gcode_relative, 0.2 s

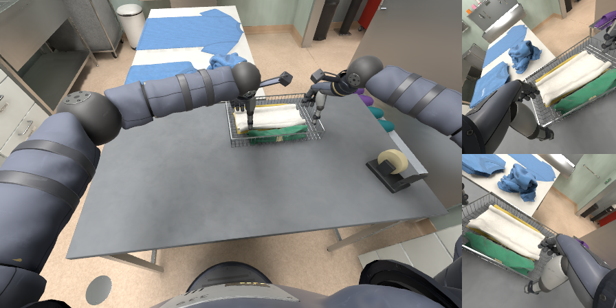R 607 -333 978, -8 12 -99, 100 -1 -9, 83, tips 15 -1 125, 21 97 126, 4 95 126, -12 93 122, -28 96 106. L 599 -113 987, -7 -11 -99, -100 -1 7, 82, tips 15 2 125, 21 -97 125, 4 -93 126, -13 -96 123, -28 -94 107. Base. Head -6 54. Camera 123 -9 1443, 58 -6 -81, -10 -99 0

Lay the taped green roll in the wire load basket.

T1 G91 G1 X-17.9 Y2.4 Z13.9 A-1.1 B-2.2 C0.7 S96.0
T1 M100 (thumb) -0.1 -1.9 -0.8
T1 M100 (middle) 0.0 2.3 0.2
T1 M100 (ring) 0.0 1.2 0.3
T1 M100 (little) -0.2 -0.5 -0.2
T2 G91 G1 X-21.8 Y31.8 Z10.4 A1.1 B-1.4 C0.1 S96.0
T2 M100 (thumb) -0.1 1.6 -0.9
T2 M100 (middle) 0.0 -3.0 0.3
T2 M100 (little) -0.2 -4.8 -2.1
